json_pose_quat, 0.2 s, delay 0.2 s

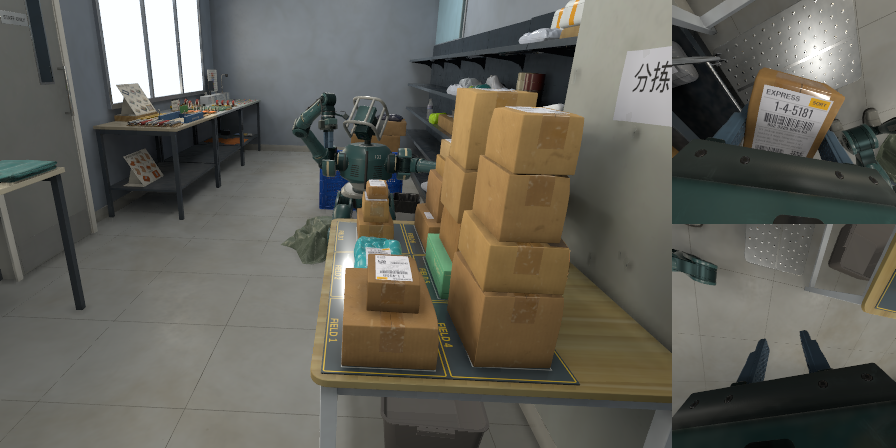R 488 -180 961, 18 4 -98, 87 46 18, 44. L 516 354 627, -1 0 -100, -57 -82 1, 80. Base. Camera 2535 11 1307, -94 -7 -34, -8 100 3
{"right": {"position": [0.488, -0.180, 0.961], "rotation": [0.066, 0.515, 0.852, 0.064], "gripper": 0.044}, "left": {"position": [0.516, 0.354, 0.627], "rotation": [0.002, 0.955, -0.296, -0.004], "gripper": 0.080}, "base": [0.000, 0.000, 0.000]}

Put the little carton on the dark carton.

{"right": {"position": [0.488, -0.181, 0.961]}, "left": {"position": [0.543, 0.344, 0.720], "rotation": [0.003, 0.977, -0.211, -0.003], "gripper": 0.074}}
